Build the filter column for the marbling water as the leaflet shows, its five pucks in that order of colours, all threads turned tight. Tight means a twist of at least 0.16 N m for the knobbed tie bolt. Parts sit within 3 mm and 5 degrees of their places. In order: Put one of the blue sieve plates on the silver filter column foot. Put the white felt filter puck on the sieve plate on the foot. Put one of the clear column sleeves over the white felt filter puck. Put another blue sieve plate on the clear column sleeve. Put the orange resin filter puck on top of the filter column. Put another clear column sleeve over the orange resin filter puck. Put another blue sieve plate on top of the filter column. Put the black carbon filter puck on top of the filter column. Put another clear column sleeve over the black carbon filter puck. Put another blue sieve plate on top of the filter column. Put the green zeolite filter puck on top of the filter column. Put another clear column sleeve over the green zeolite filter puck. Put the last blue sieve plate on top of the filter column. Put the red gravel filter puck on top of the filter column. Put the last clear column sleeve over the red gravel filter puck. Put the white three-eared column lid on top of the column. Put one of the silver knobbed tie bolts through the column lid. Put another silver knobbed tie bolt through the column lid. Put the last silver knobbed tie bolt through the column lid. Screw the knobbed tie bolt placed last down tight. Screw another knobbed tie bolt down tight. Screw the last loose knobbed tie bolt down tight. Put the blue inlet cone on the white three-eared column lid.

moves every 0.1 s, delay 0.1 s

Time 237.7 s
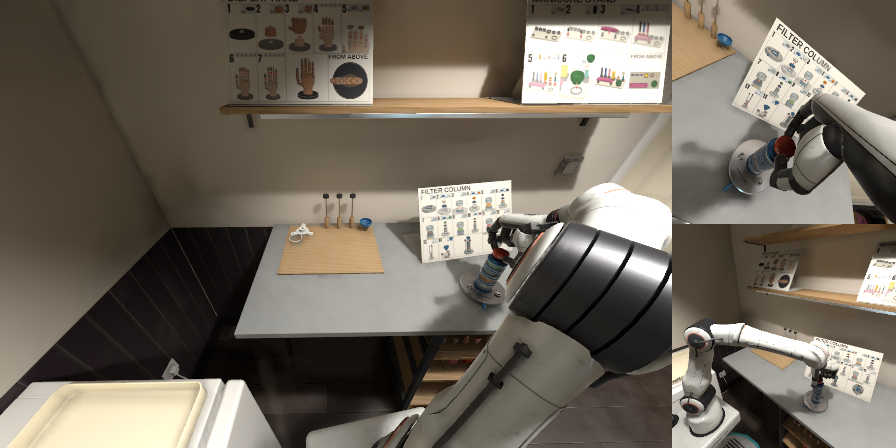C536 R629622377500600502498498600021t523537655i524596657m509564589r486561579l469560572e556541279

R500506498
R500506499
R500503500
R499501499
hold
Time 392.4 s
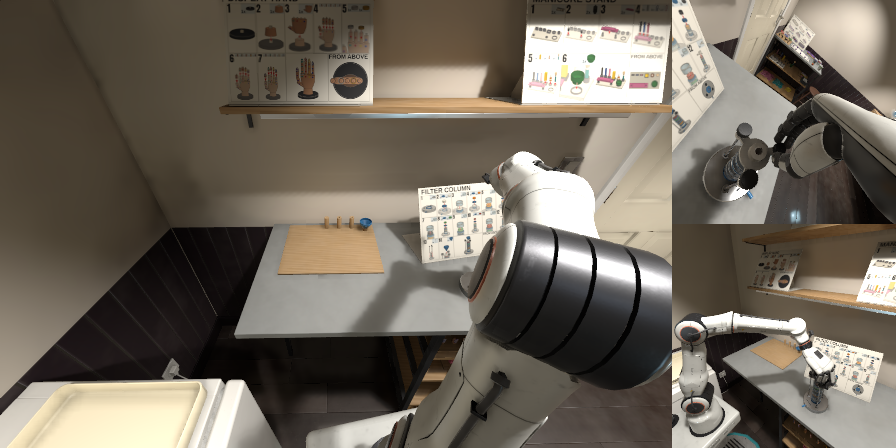C536 R636612367504600500600496499017t522548676i534586677m509586678r485561579l469559572e543538277

hold
hold
R499499499500499500500t504510497i498496499m500495498
R499499499500498500500t501503499i499499499m500498499
R500499499500497500500t500499500i500501500m500501500
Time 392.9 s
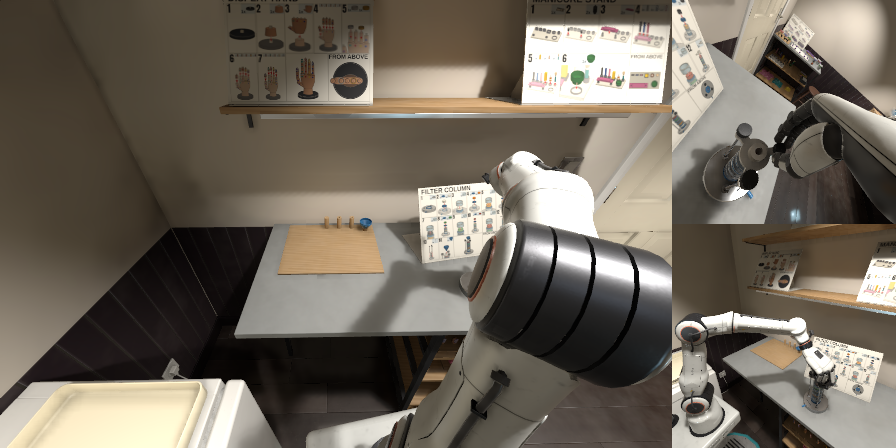C536 R636612367504600500600496500018t522548676i534587677m509586678r485561579l469559572e543538276

R500499499500494500500t500499500m500501500
R499499499500483500500t500498500i501502500m500502500
R499500499500473500500t500498500i500502500m500503500
R499499498501480500500t500495500i500504500m500505500r500499502l500499502
R499499498501491500500i500504500r500500505
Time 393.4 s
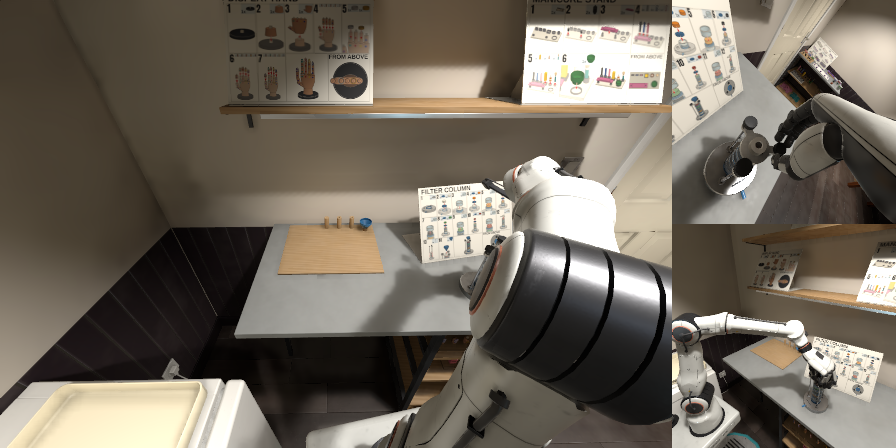C536 R636612367504600501596496529025t522544677i534590677m509590678r485561580l469559572e541537271

Rt500497500i500502500r500498505l501497507
Rr501495506l501499504
R500500500i499500501r500497506l501498507
Rr500498505l501499506
Rl501499505
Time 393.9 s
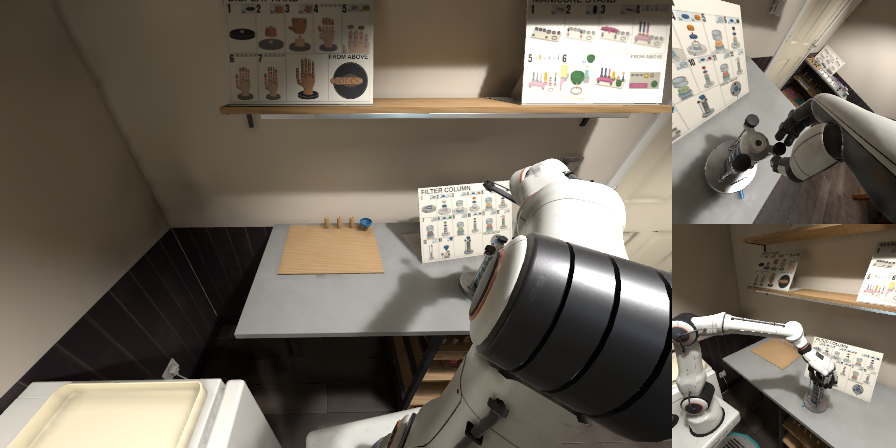C536 R636612367504600501595496531030t522541677i533592678m509593678r486556590l469556583e540537270

Rr500500503
Rt500505500i500494500m500495500r500501503l501500501
hold
Ri500494500m500495500
Rt500504500i500499499m500495500
